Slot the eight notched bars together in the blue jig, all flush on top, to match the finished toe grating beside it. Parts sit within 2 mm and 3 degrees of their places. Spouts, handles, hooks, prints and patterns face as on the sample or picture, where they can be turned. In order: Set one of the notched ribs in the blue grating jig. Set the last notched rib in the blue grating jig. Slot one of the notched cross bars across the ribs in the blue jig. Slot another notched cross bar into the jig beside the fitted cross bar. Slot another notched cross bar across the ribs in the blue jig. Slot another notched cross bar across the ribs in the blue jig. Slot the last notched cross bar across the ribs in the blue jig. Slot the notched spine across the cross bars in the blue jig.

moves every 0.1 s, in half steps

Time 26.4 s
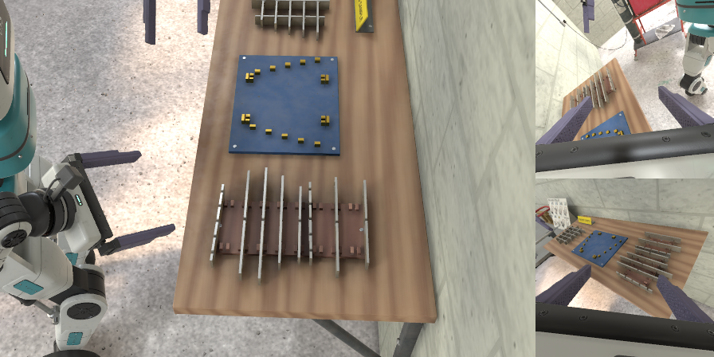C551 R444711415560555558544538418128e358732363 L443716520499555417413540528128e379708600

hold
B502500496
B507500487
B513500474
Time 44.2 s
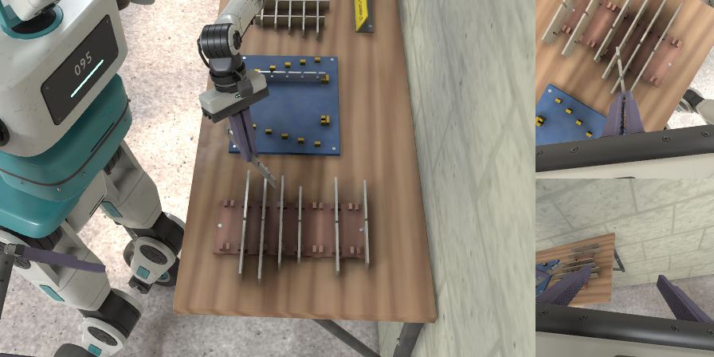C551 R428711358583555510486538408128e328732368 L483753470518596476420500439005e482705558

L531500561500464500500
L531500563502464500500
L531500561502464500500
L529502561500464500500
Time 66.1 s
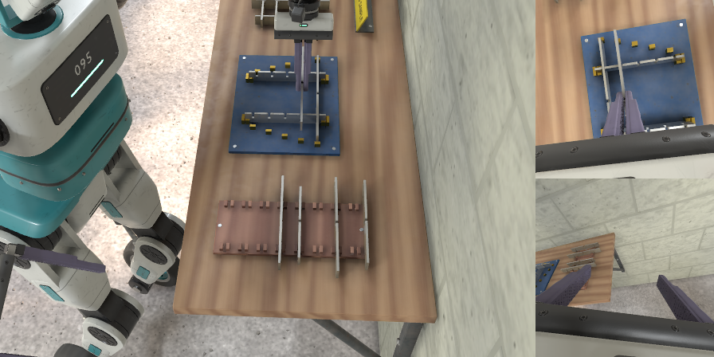C551 R428711358583555510486538408128e328732368 L511760526499594467400500505005e453688594

L500502500
L500508500500500502500
L500516500
L500518500
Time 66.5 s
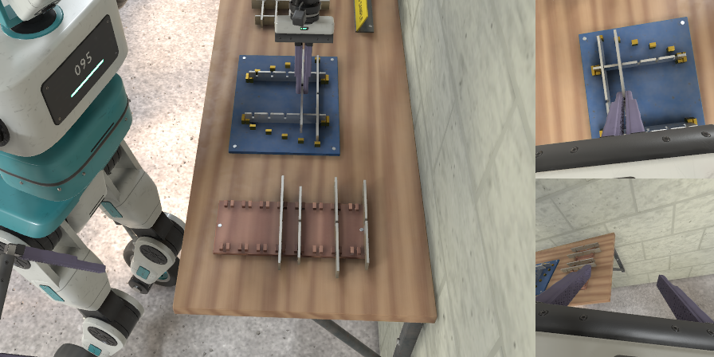C551 R428711358583555510486538408128e328732368 L511763526498594467400499505005e453688594

L500520500
L500522502
L498522502
L498522500
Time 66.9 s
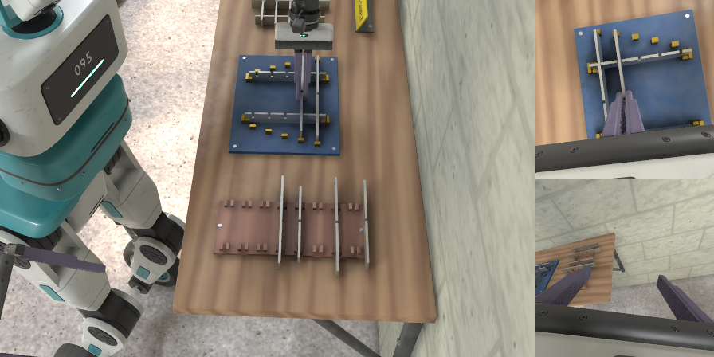C551 R428711358583555510486538408128e328732368 L511768527498594467400499505005e454689594

L500512500
hold
hold
L500502500500500500514
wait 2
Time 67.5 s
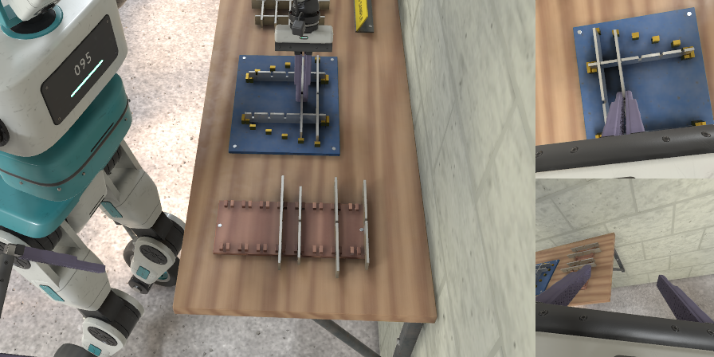C551 R428711358583555510486538408128e328732368 L511769526498594467400500505012e454690593

hold
L500496500
L500478500
L499454494
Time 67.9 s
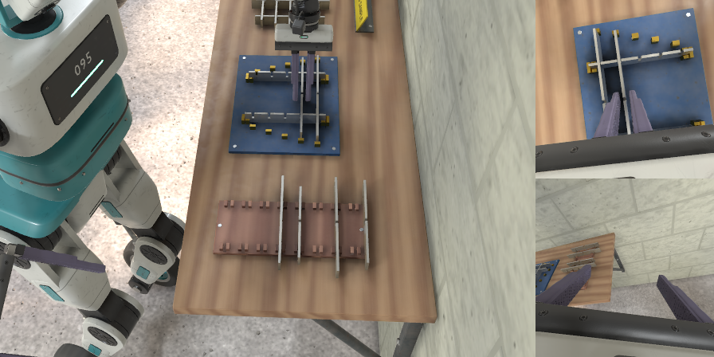C551 R428711358583555510486538408128e328732368 L511768527498594467400499505019e454689594

L503440474
L508440447
L513458420498500500500
L517478402e559532453
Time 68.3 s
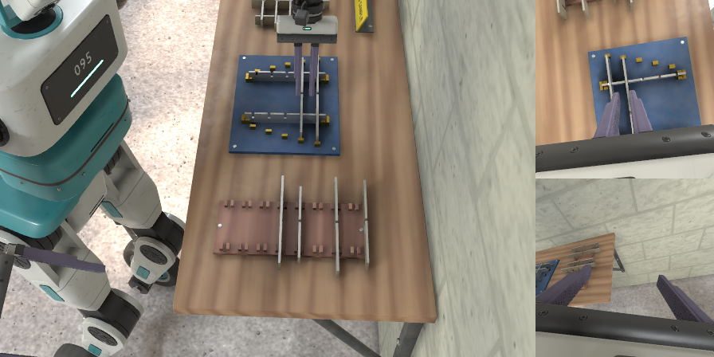C551 R428711358583555510486538408128e328732368 L513755515498594466400500505019e459692590

L519490393e566528442
L518496391
L517500394498500500500
L517502394
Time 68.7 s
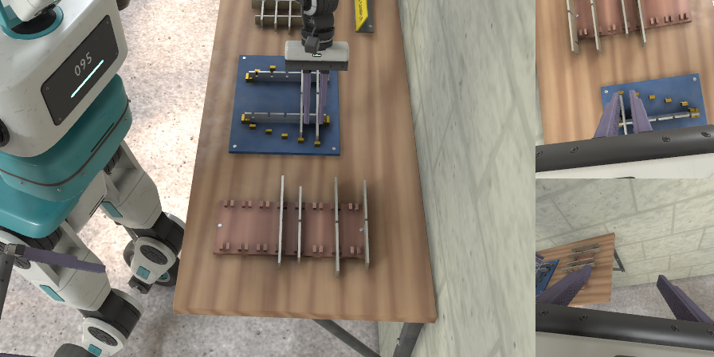C551 R428711358583555510486538408128e328732368 L516754491497594466400499505019e474699575

L519502393498500498500
L517502394498500498500
L517502394
L519502393
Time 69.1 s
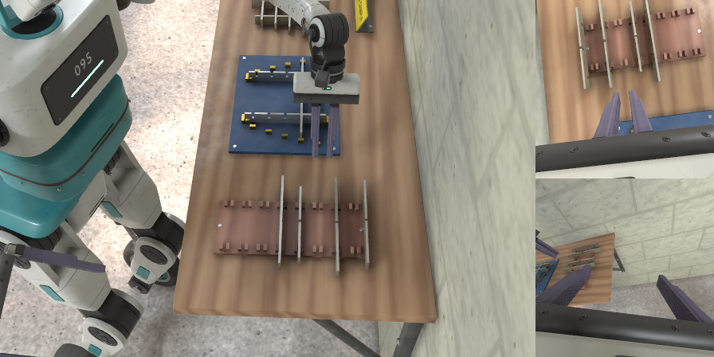C551 R428711358583555510486538408128e328732368 L520755471497594465400499505019e484703555

L519502393496500498500
L517506394
L515510402
L515512414
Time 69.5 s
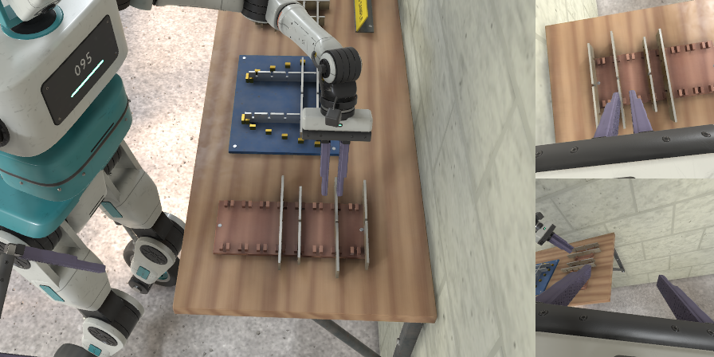C551 R428711358583555510486538408128e328732368 L524756444497593464400499505019e490704534

L511518438
L508520461
L504514483
L502506496
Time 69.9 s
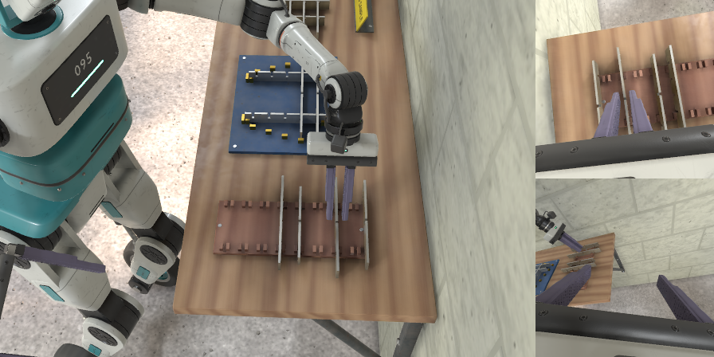C551 R428711358583555510486538408128e328732368 L525759434498593463400500505019e490704524

L500500500498500500500
hold
L500504502
L502524502
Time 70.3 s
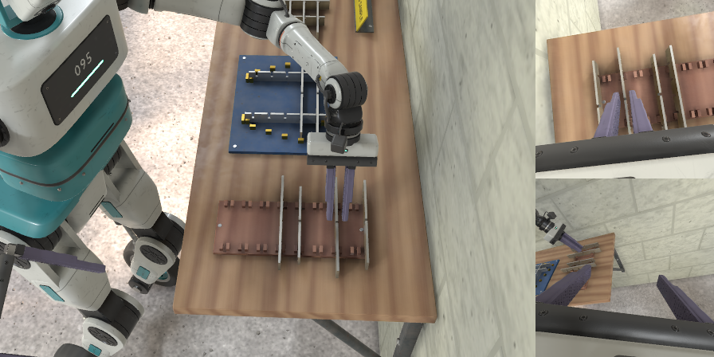C551 R428711358583555510486538408128e328732368 L525760434498593463400500505019e490705524

L502544500
L500544500
L500532500
L500518500
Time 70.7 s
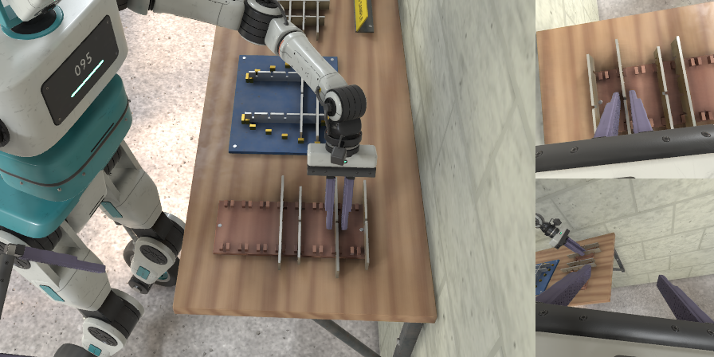C551 R428711358583555510486538408128e328732368 L525769434497593463400499505019e489708524

hold
hold
L500498500500500500481
hold
hold
